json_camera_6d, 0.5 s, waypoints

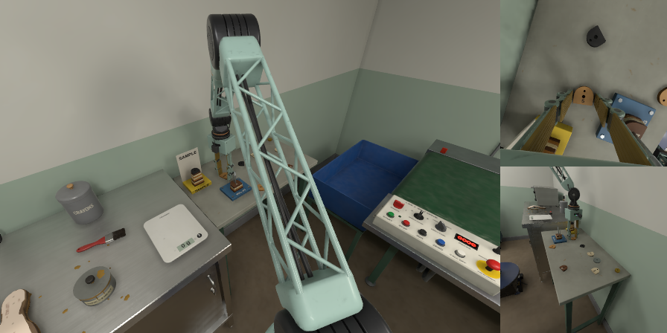R -143 38 1201, 0 80 60, 83 34 -45, 59. Camera 779, 0 -80 -60
{"arm": {"position": [-0.143, 0.038, 1.201], "rotation": [0.560, -0.498, 0.662, 0.829, 0.336, -0.447], "gripper": 0.059}}

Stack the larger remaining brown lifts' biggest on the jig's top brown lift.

{"arm": {"position": [-0.143, 0.030, 1.195], "rotation": [0.553, -0.501, 0.666, 0.833, 0.332, -0.442], "gripper": 0.042}}
